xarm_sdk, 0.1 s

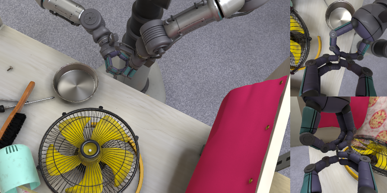R 351 32 174, 59 79 -18, 81 -55 22, 0, tips 0 -6 84, 8 4 85, -8 5 85. L 347 38 186, 7 -28 -96, -100 -5 -6, 0, tips 0 6 84, 8 -6 85, -8 -1 83. Camera 778 126 913, -46 -2 -89, -33 93 15
right.set_servo_cartesian([351.2, 32.0, 174.4, 129.3, -73.3, 105.3])
right.set_gripper_position(0)
right.move_thumb(0.0, -6.4, 84.1)
right.move_index(7.6, 4.0, 85.1)
right.move_middle(-7.6, 5.3, 85.2)
left.set_servo_cartesian([347.0, 37.8, 186.1, -176.5, -16.7, -87.9])
left.set_gripper_position(0)
left.move_thumb(0.0, 5.7, 83.9)
left.move_index(7.6, -5.7, 85.0)
left.move_middle(-7.6, -0.7, 82.8)

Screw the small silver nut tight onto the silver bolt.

right.set_servo_cartesian([351.3, 32.3, 174.2, 129.4, -73.3, 105.3])
right.move_thumb(0.0, 5.5, 73.2)
right.move_index(7.6, -5.0, 80.2)
right.move_middle(-7.6, -7.6, 73.4)
left.set_servo_cartesian([349.0, 36.5, 186.3, -169.3, -13.5, -115.2])
left.move_thumb(0.0, 1.2, 80.4)
left.move_index(7.6, 1.3, 80.8)
left.move_middle(-7.6, -0.3, 82.0)
